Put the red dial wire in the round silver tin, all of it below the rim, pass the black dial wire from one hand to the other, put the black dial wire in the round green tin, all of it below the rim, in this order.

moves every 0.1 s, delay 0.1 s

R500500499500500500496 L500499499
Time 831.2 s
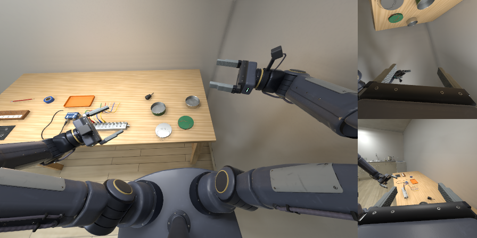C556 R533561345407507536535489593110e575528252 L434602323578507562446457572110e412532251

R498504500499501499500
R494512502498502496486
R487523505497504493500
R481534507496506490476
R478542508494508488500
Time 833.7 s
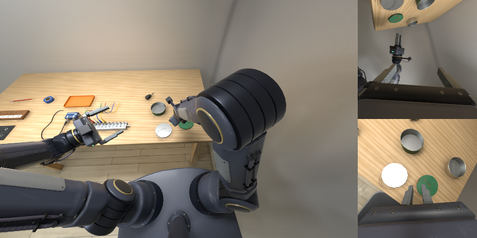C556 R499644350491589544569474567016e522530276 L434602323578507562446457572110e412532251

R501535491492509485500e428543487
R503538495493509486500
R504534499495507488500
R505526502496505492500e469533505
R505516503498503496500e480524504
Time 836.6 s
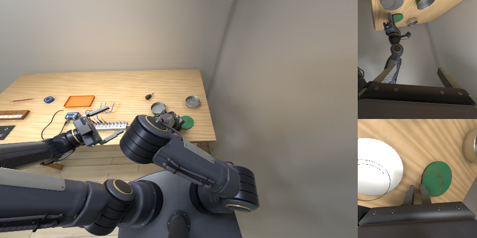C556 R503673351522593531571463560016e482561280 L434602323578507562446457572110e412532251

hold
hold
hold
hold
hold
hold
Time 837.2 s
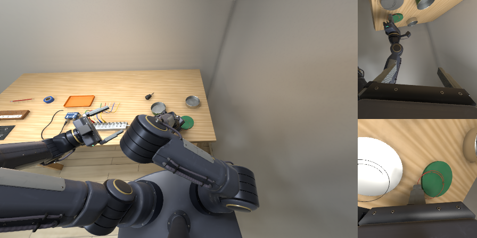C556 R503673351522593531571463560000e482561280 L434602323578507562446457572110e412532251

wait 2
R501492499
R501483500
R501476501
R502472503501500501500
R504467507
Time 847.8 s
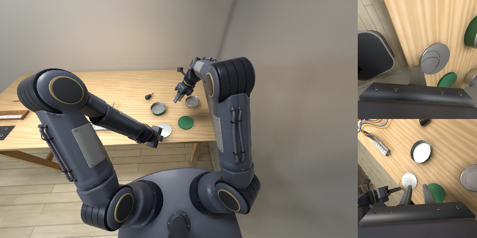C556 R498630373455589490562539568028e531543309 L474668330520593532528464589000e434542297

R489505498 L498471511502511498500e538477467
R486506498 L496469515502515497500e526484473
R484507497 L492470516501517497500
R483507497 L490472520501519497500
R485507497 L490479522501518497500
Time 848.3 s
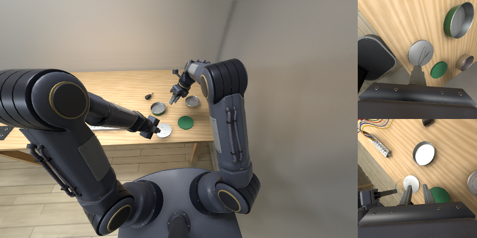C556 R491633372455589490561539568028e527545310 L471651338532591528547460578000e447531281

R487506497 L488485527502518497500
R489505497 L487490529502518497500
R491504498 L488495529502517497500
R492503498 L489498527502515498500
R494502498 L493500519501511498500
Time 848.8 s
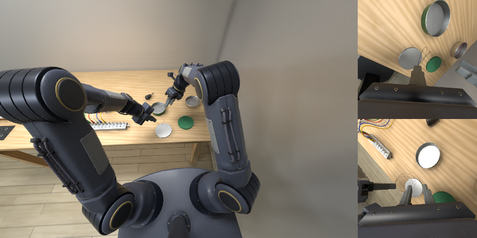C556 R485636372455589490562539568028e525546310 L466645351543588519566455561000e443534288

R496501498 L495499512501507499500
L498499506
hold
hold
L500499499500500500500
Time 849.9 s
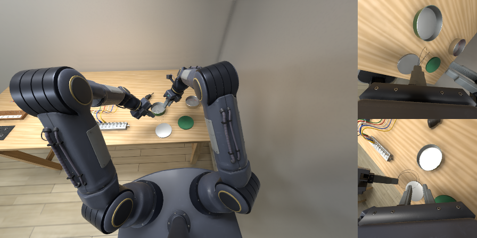C556 R482640371451587494561539568028e524546310 L463645357546587515571453552000e441538293

R492520496509507512500
R492522495510508512500
R492522496510508512500
R492521496509507511500
R491520497507505509500e519515520
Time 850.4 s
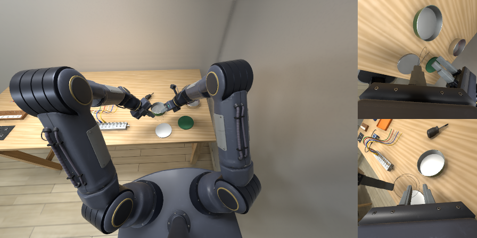C556 R477650370435575514562541567028e533546313 L463645357546587515571453552000e441538294

R489518499504504506500
R489514501502502503500
R491510501
R494505501
hold
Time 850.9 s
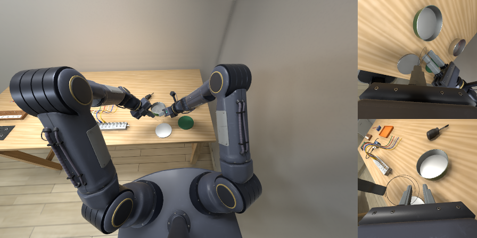C556 R472658370431569521562542566028e538553321 L463646357546587515571453552000e441538293

R499500499
hold
R500500499500500500472
hold
hold
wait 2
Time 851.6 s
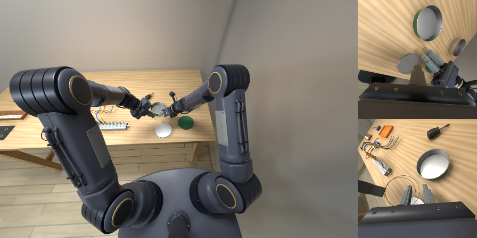C556 R472659370431569521562542566026e538553321 L463645357546587515571453552000e441538293

hold
hold
hold
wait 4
R501499499501500501522
hold
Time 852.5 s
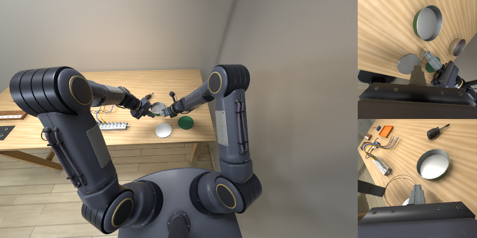C556 R472659370431569521562542566000e538553321 L463645357546587515571453552000e441538293

R501499499500500500500
R500499499
hold
hold
R499500499499499502500
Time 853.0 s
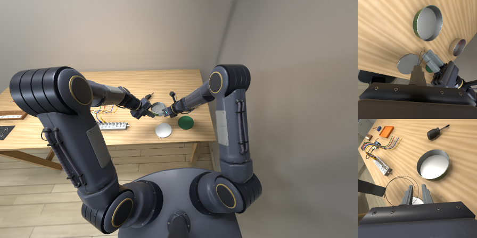C556 R472658370430569521562542566022e538553321 L463645357546587515571453552000e441538294

R496502499496497505500
R496502500495497506478
hold
hold
R500499498
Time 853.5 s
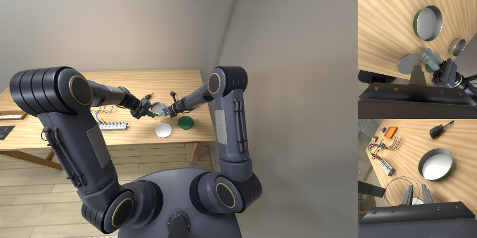C556 R471659370426565515557549566010e538556324 L463646357546587515571453552000e441538293

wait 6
L501499499500500500518
hold
hold
hold
hold
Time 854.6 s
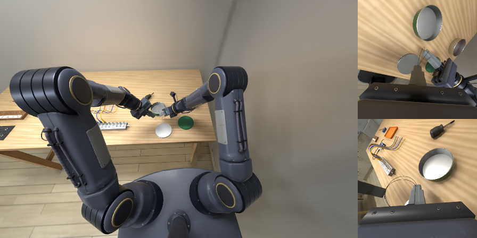C556 R471659370426565515557549566000e538556324 L463645357546587515571453552003e441538293

hold
L498496499
L494488498
L487480496500498500505
L478474493500494500500
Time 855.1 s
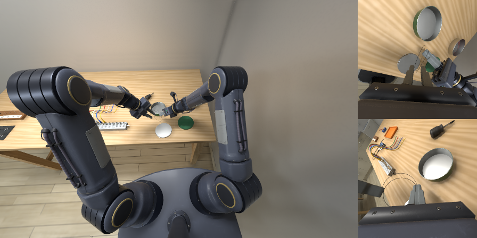C556 R471659370426565515557549566000e538556324 L462644357546587515571453552018e441537292

R500497500501500499500 L471477493500489500518e493489478
R500492501501499496500 L468484494500485500500e493491481
R500486503502499493500 L467491494500482500527e493493484
R499480504503499490500 L467494494500481500500
R499478506504498488500 L469495495500481500509
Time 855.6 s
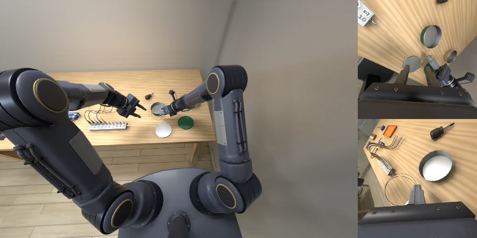C556 R471657371429569516558545567000e536553321 L448634354542587524559453566047e436532282

R499477507505498487500 L473496496500483500500
R500480509505498487500 L479497497500487500504
R500481512505499487500 L484497497500491500500
R500485514504499487500 L491498498500494500500
R500488515504498487500
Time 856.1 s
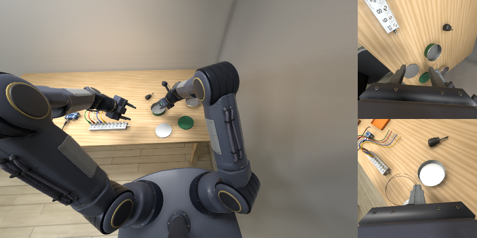C556 R470645376447582520565524572000e520546307 L434633353535587535539453579060e433530276

R500492517504498486500
R499494520504498487500
R499496521505498487500
R499498523505498487500
R499499523504498487500
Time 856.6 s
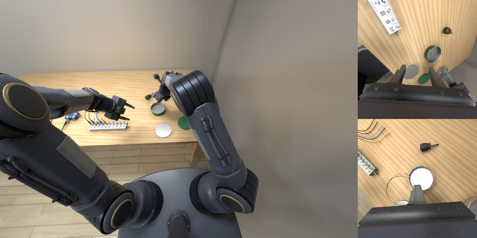C556 R470642385465590524566506575000e509550305 L434633353534587535537453580060e434530276

R499500523504499487500
R500500519504499490500
R500499513503499492500
R501499507502499495500
R500500503
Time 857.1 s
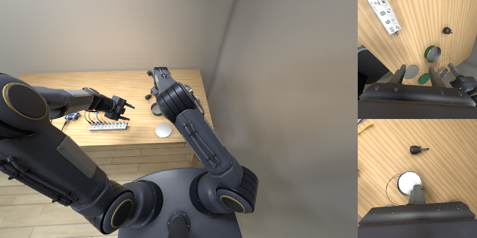C556 R469642396483594529563488577000e500561307 L434633353534587535537453580060e434530276

R501499501
hold
hold
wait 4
L502498499
R502499499
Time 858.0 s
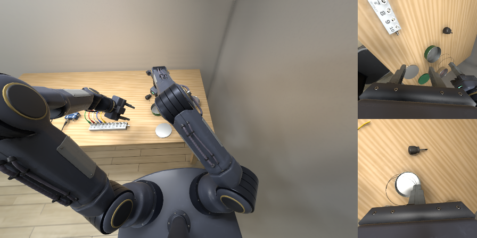C556 R469642397485594530562486577000e499562308 L434633353534587535537453580060e434530276

hold
hold
hold
R501506500502500499500
R502514502505500497500
R503524503507500494500
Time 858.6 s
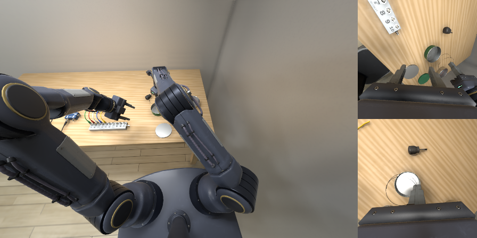C556 R469643397485594531562485577000e498562307 L434632353534587535537453580060e434530275

R503529503509500492500
R503531503510500492500
R502530502509500493500
R501527500506501496500
R499524498
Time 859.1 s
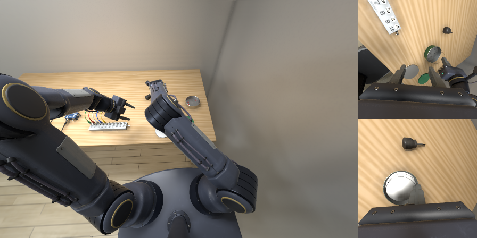C556 R470657399496590544559467573000e490570304 L434632353534587535537453580060e434530275

R499522496500500501500
R499519496497500502500
R498515497496500503500
R498511497496500503500
R500507498
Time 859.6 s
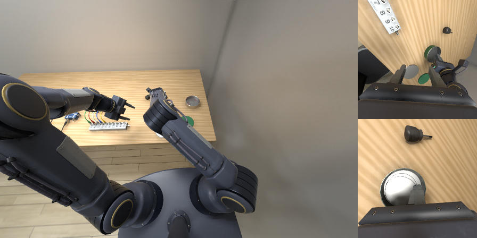C556 R469668398496590543560468573000e488576306 L434632353534587535537453580060e434530275

R500503498499500501513
R500501499500500501500
hold
hold
hold
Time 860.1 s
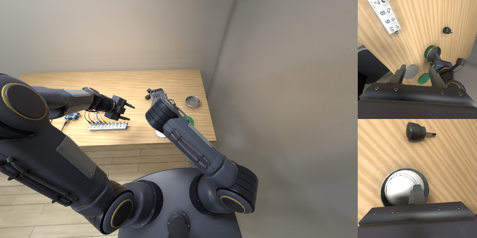C556 R469671398494591541561471574000e489577308 L434632353534587535537453580060e434530275

hold
hold
hold
R501491499
R502481499500500500504
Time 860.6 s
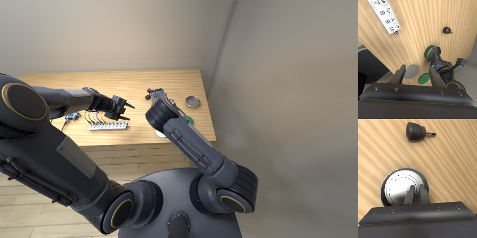C556 R469671398494591541561471574013e489577308 L434632353534587535537453580060e434530275

R504468498
R508461497500500500525
R517457494
R526457491500500500537
R527461490
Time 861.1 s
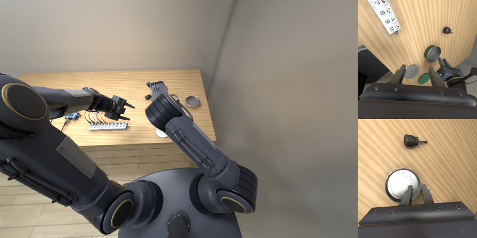C556 R472655396494591541561471574031e492566304 L434632353534587535537453580060e434530275

R525466492500500500514
R519474494
R513483496
R507492497
hold
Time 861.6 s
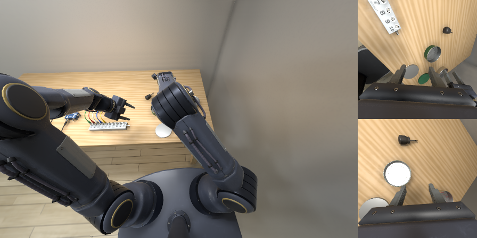C556 R483640393493591541561471574060e499553299 L434632353534587535537453580060e434530276

R501499499
hold
hold
hold
hold
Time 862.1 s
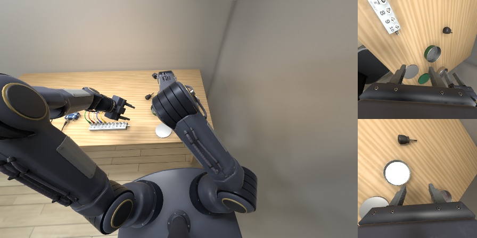C556 R483639393494591541561471574060e500553298 L434632353534587535537453580060e434530275

hold
hold
hold
hold
hold
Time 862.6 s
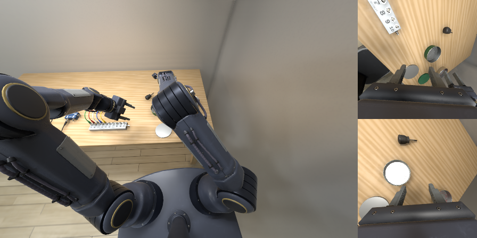C556 R483639393494591541561471574060e500553298 L434632353534587535537453580060e434530275

done
